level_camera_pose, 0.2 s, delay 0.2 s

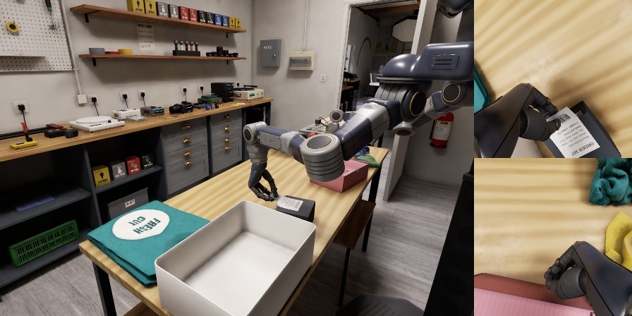R 440 474 1295, -2 80 -61, -40 55 73, 0, tips 14 39 124, 22 48 125, 4 49 125, -13 51 121, -28 53 109. L 127 443 855, 63 71 -31, 64 -71 -31, 0, tips 15 -40 124, 21 -51 125, 4 -52 125, -12 -47 122, -27 -49 109. Base. Camera 1336, 0 33 94, 100 1 0
R610618574498580439460555573000t500500500i500500500m500500500r500500500l500500500 L532611464563571469564429469000t500500500i500500500m500500500r500500500l500500500 B500500500

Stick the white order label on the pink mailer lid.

R610618574498579439460555573000t501503499i501502500r500501500l500501500 L530602464t502482492i499511496m500507497r500499500
